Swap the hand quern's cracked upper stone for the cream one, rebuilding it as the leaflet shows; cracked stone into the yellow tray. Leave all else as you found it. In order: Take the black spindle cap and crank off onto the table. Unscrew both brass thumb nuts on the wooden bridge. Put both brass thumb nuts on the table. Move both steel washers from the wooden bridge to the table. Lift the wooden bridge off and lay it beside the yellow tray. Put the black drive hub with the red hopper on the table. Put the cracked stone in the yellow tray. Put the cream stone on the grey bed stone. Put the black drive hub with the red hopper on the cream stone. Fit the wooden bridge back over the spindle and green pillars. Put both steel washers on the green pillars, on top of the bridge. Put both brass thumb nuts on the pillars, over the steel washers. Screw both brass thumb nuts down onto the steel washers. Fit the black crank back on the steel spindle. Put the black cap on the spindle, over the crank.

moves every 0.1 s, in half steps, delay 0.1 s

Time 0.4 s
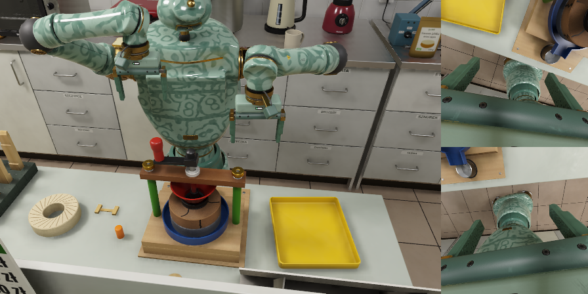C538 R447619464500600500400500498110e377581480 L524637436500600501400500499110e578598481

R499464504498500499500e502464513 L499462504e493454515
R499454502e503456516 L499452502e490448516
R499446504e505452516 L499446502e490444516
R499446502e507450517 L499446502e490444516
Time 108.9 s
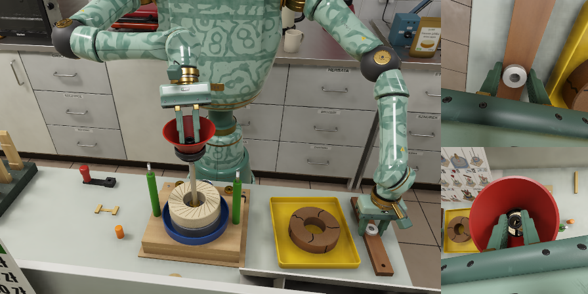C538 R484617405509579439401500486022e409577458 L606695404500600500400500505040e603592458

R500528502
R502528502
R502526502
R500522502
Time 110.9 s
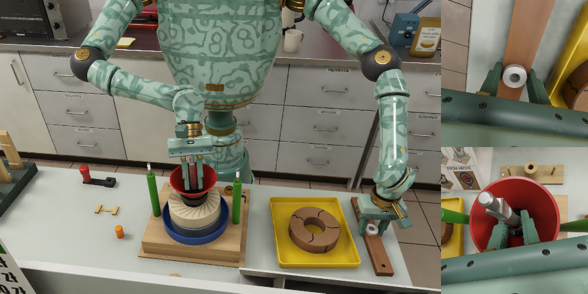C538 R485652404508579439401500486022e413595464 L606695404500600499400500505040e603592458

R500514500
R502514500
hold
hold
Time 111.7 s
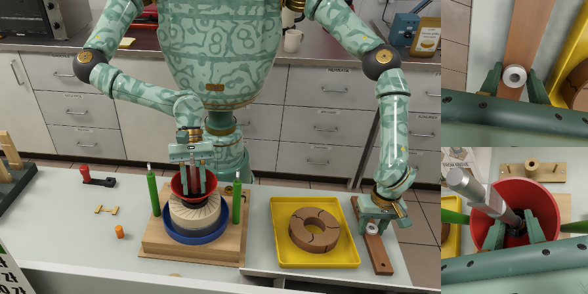C538 R485655404509579439401500485033e414596464 L606693404500600500400500505040e605590459

R498498504 L492424499500502500500e539438505
R497486512 L472416501500512500500
R497472523 L450418502500522500500
R494452535 L430424502500530500500
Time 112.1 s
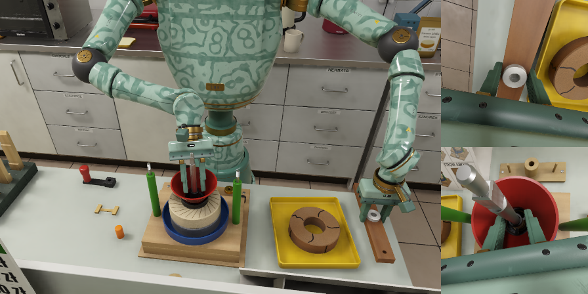C538 R485652406509579439401500486033e412595464 L600677404500600500401500513040e613577460

R494438547e472478499 L416430502500534500500
R495426555502498500500e471470497 L410434503500536500500
R495420557506496501500e475464495 L408436503500536500500
R497414557512490503500e477452491 L408434503500536500500
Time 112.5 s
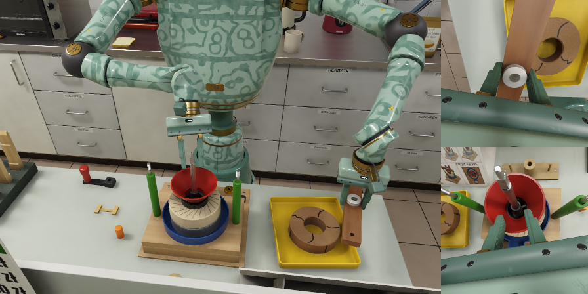C538 R483638417510580440401500484033e406590464 L582663405500600499407500537040e613570458

R501410558519484504540e480438484 L410436503502538500500
R501408558521482504540e484428482 L410436503502538500500
R501406558521480506540 L410436503500536502500
R501408558521480506536 L410436503500534502500
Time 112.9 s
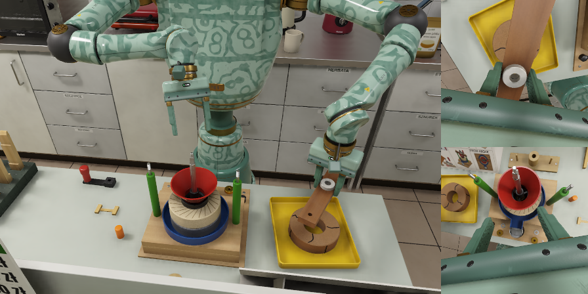C538 R483618429514587453404500471087e403575461 L563650405500600500421500561040e608565453

R503412556521482506500 L410434503500536500500
R501430544517486506500 L410436503500536500500
R500450530511490505500 L410436503500536500500
R500474516506494503500 L412436503500536500500e444462469
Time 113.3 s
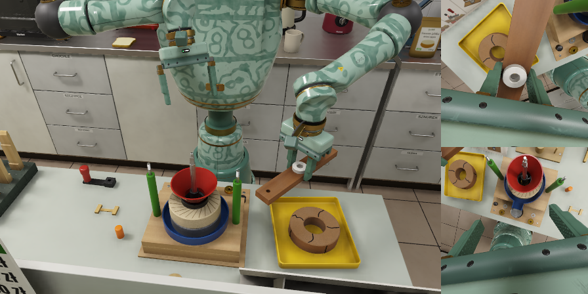C538 R483604439515592464408500461109e402561459 L544636405500600500440500580040e599559446

R501490508 L412436503500536500500e442464471
L410438503500536500500
L408442505500536500500
L404446504500536500500
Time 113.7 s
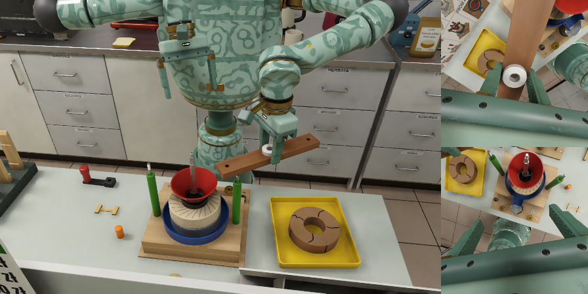C538 R483603440515593466408500460109e402560459 L527625405500600500460500592040e589554442

L400456504500536500500
L396466503500538502500
L394478503500538502500
L394490503498536500500
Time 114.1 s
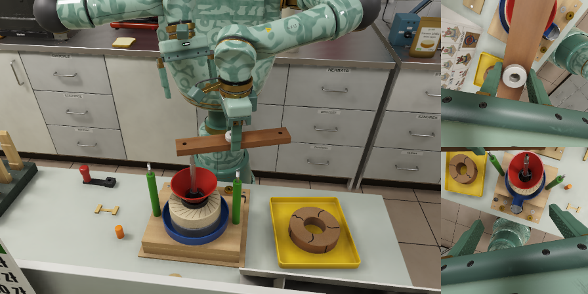C538 R483603439515593466408500460109e402560459 L503616406500600501490499600040e567551436

L398494504498534500500
L418498504498526500500
L444500503498518502500
L474500501500510502500
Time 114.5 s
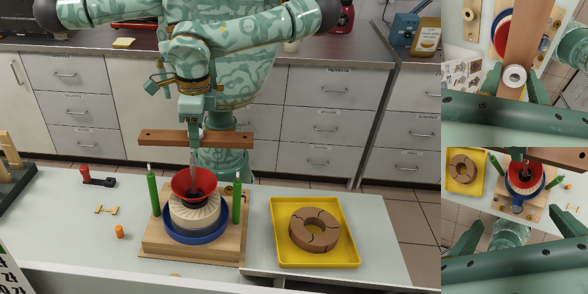C538 R483603439515593466408500460109e402560459 L485615406500600500511500599040e550553436

hold
L500498500
hold
L500500502
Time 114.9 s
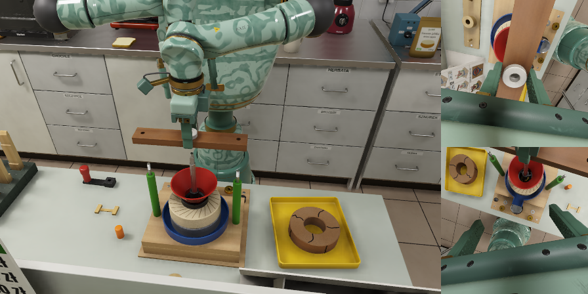C538 R483603439515593466408500460109e402560459 L484615406500600501512499599040e549554437

L502514502498498500500
L504528500
L504534500
L502534500
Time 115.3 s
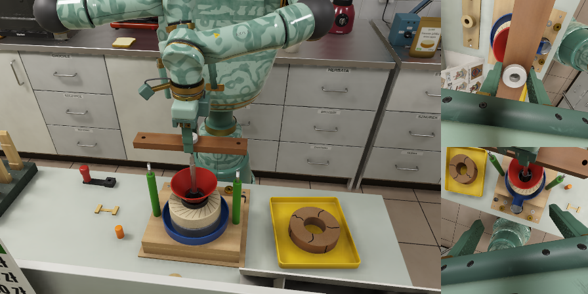C538 R483603439515593466408500460109e402560459 L484620406500600500511500599040e549555436

L500534502
L500530502
L502530502
L500528500
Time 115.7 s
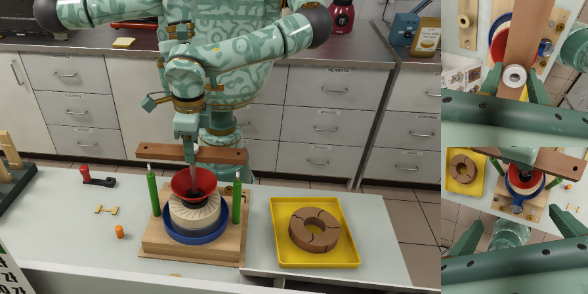C538 R483603439515593466408500460109e402560459 L484628406500600500511500599040e549561436

L500526500
L500520500
L500512500
hold
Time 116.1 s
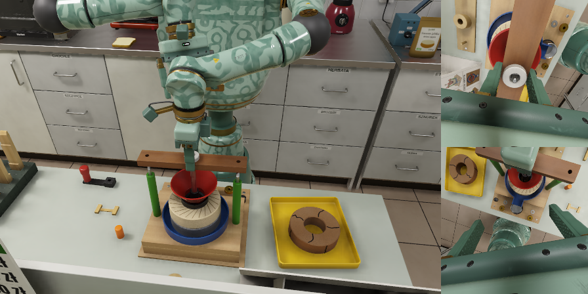C538 R483603439515593466408500460109e402560459 L484633406500600500511500599040e548564436

hold
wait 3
L500496502
hold
hold
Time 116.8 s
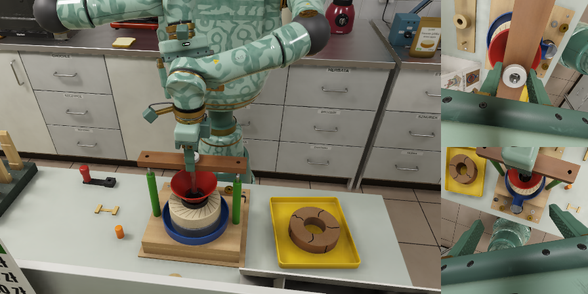C538 R483603439515593466408500460109e402560459 L484632406500600500511500599040e548564436

hold
L500500500
L498502500
L498506500e494496501
L500508500
L500508500
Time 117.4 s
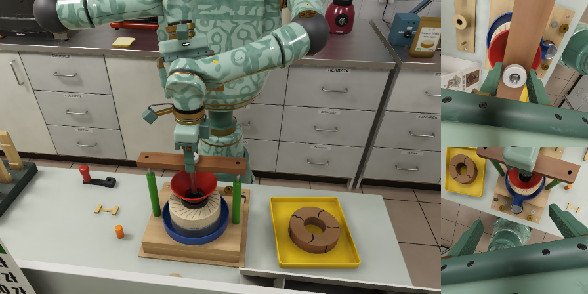C538 R483603439515593466408500460109e402560459 L484633405500600500511500599040e548564437

L500510502
L500518502
L500528500
L500536500499498492500
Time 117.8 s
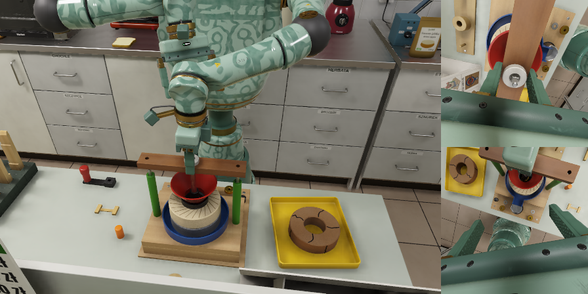C538 R483603440515593466408500460109e402560459 L484635405497600500511500599040e549565437

L500538500
L500546500
L500550500
hold
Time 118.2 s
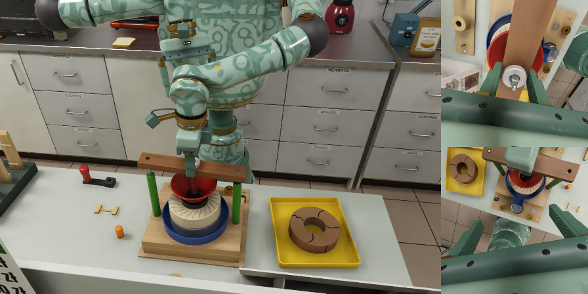C538 R484602440514593465408500460109e402560459 L484636405497600499511501599040e548566437

hold
L497502492500500500500
R497502492
hold
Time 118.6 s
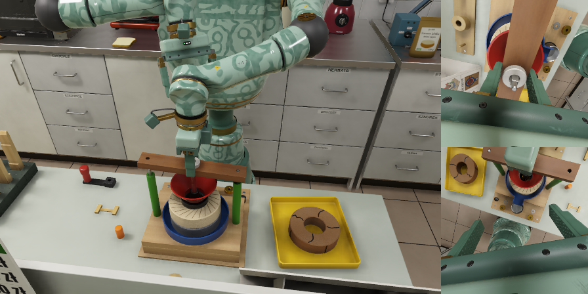C538 R483603440515593466408500460109e402560459 L484636405498600500510500599040e548566437

hold
L496504498498504500500
hold
L496504500
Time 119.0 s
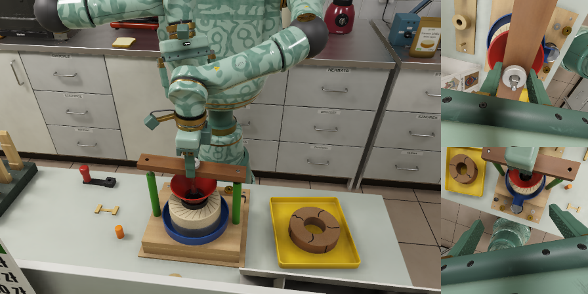C538 R483603440515593466408500460109e402560459 L484636405498600500510500600040e547566437

L496502502498506500500
L497502504498508500500
hold
L498502502
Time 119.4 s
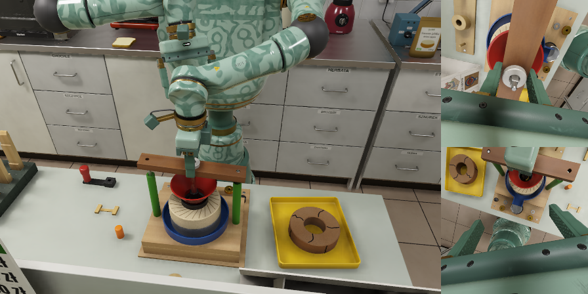C538 R483603440515593466408500460109e403560459 L484636405498600500511500599040e548566437

L496504502500506498500
hold
L496506502500506496500
hold
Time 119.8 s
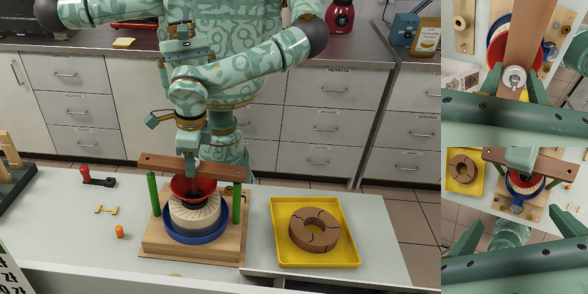C538 R483603440515593466408500460109e403560459 L484636405498600500512500599040e548566437

L498508502
L498508502497506494500
hold
hold
L496506502500506496500
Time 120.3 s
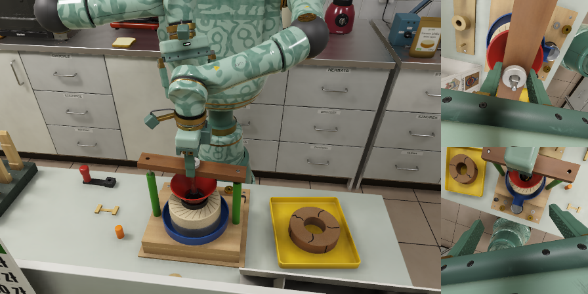C538 R483603440515593466408500460109e402560459 L484636405498600500512500599040e548566437

hold
L498504502500506498500
L498504502498506500500
hold
L498502502
hold
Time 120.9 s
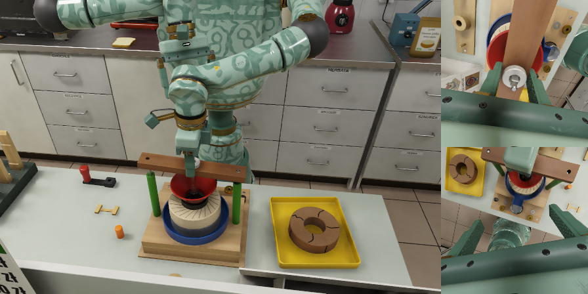C538 R483603440515593466408500460109e402560459 L484636405498600499512501599040e548566437

L498502500
L498502498
L498504498500504500500
hold
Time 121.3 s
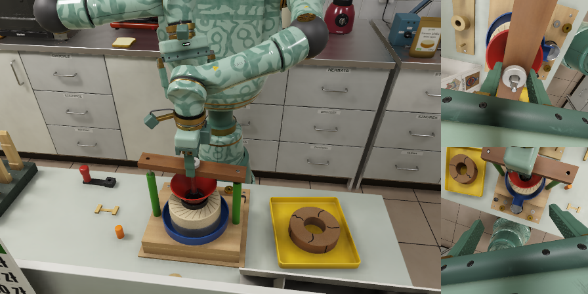C538 R483603440515593466408500460109e402560459 L484637406500600499513501599040e547566437

L498504498498504500500
hold
L498502498
hold
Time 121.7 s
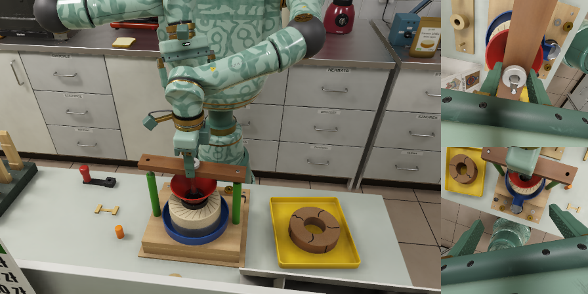C538 R483603440515593466408500460109e402560459 L484637406502600499513501599040e546566437

hold
L498506498500504500500
L498508498498504498500
L498512498498504496500
L498512498498504498500
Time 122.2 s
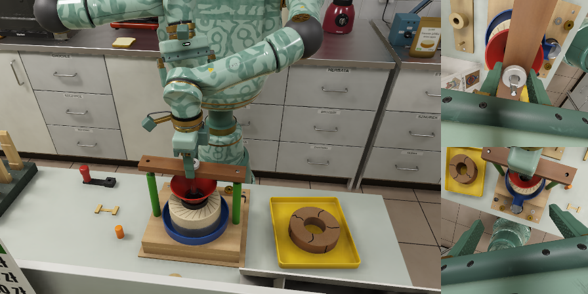C538 R483603440515593466408500460109e402560459 L484638406505600499513501599040e544566437

L498512498
L498516498500504502500
L498520498500504502500
L498526498
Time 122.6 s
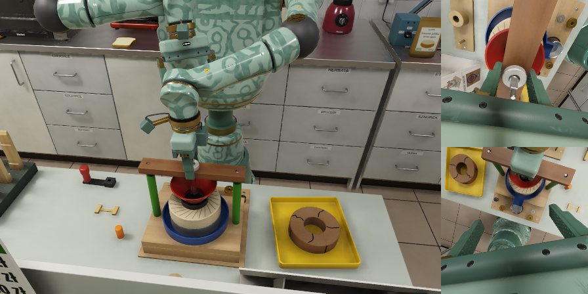C538 R483603440515593465408500460109e403560459 L484639406507600498514501599040e543567438

L498532498
L498538498
hold
hold
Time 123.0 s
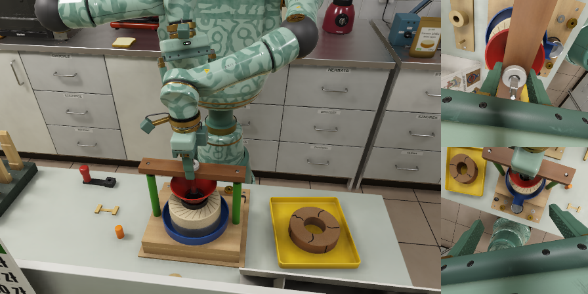C538 R484602440515593465408500460109e403560459 L484639406507600498514501599040e542567438

hold
L500530498
L500520498
L500512498502502500500
L500504498
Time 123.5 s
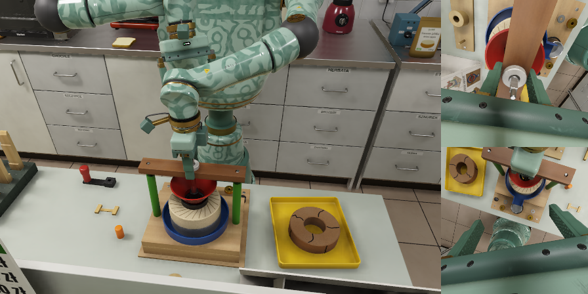C538 R483603440515593466408500460109e402560459 L484639406507600498514501599040e543567438

L500502498
hold
hold
L500498498
L500496498
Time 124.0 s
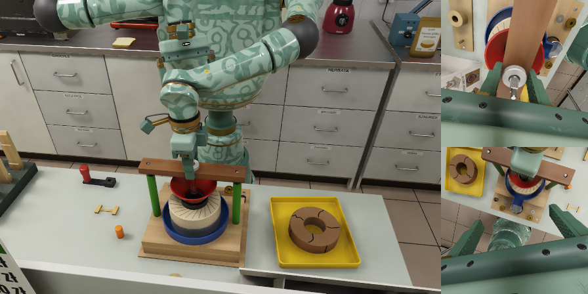C538 R483603440515593466408500460109e402560459 L484639406507600499514500599040e543567438

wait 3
L502498498
hold
L504498498
L506498497
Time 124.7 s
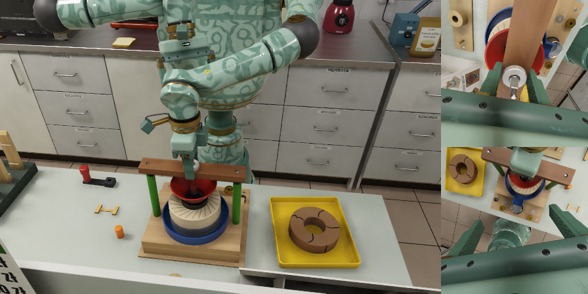C538 R483603440515593466408500460109e402560459 L484639406506600499513500599040e543567438

hold
hold
hold
L500500498
L498502498
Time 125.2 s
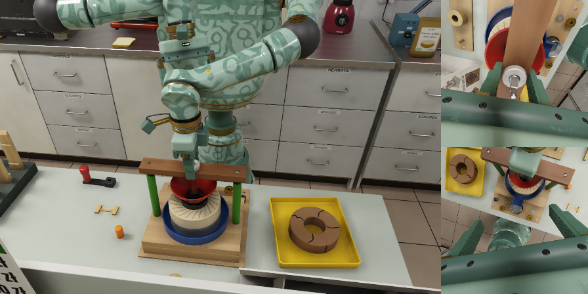C538 R483603440515593466408500460109e402560459 L484639406506600499513500599040e543567438

L498504498
L498506498
L498508498
L498510498
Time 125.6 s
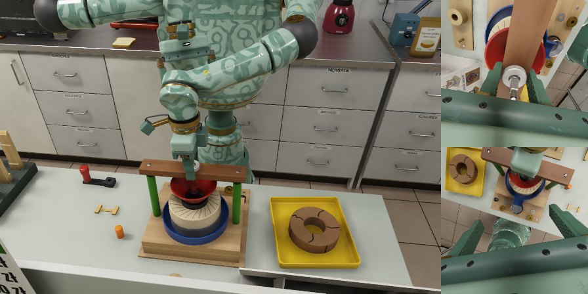C538 R483603440515593466408500460109e403560459 L484639406509600499513500599040e542567438

L498510498
hold
hold
hold
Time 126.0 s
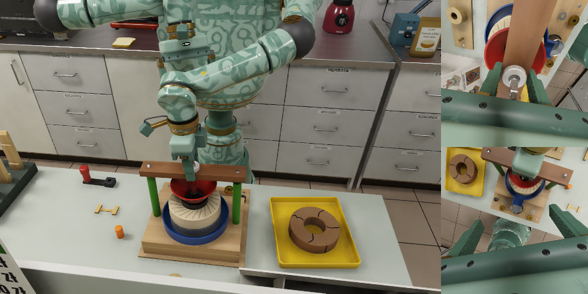C538 R483603440515593466408500460109e402560459 L484640406510599498513500599040e541567438

hold
L498506500
L498506500499500506500
hold
L498506500501500506500
hold
L498506502501500506500
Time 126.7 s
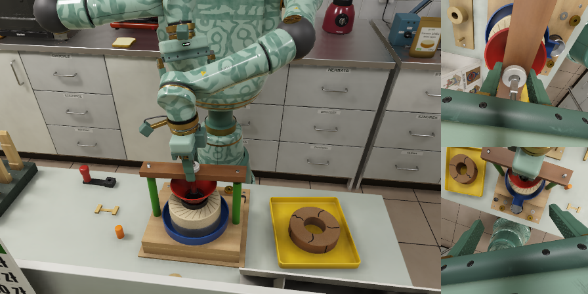C538 R483603440515593466408500460109e402560459 L484640405510599498513501599040e541567438

hold
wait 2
L498502500
L498500500502500504500
L498498500
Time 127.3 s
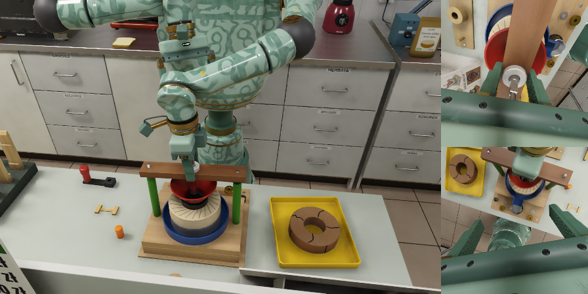C538 R483603440515593466408500460109e402560459 L484640406510599498513501599040e541567438

L498496500
L498494500
L498494500500502500500
hold
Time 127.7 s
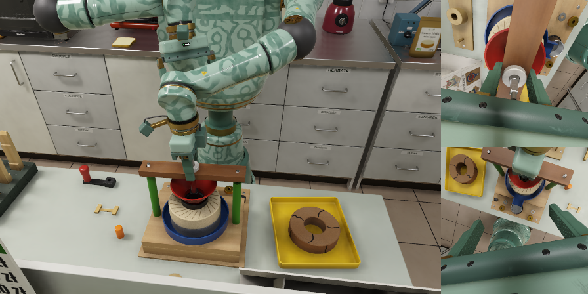C538 R483603439515593466408500460109e402560459 L484640406509600499513500599040e542567438

L500496500
hold
hold
L500492500498502496500
L500490502
